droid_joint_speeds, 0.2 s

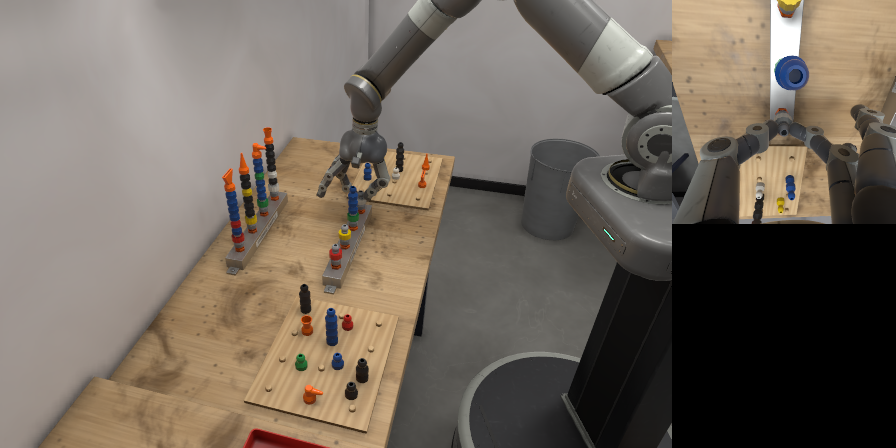R joints 35 46 -4 96 -5 42 -30, 526 -365 85, 5 -2 -100, 92 -40 5, 13, tips 0 -19 175, 30 96 176, 0 17 176, -30 97 176. Torso joints 804. Base. Camera 708 776 840, -8 -80 -60, -99 12 -2

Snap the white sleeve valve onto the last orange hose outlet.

[0.00, -0.06, -0.01, 0.02, -0.01, 0.04, -0.01, 1.00, 0.000, 0.000, 0.000, 0.000, 0.000, 0.000, 0.000, 0.000, 0.000, 0.000, 0.000, 0.000, -0.001, 0.000, 0.000, 0.00]
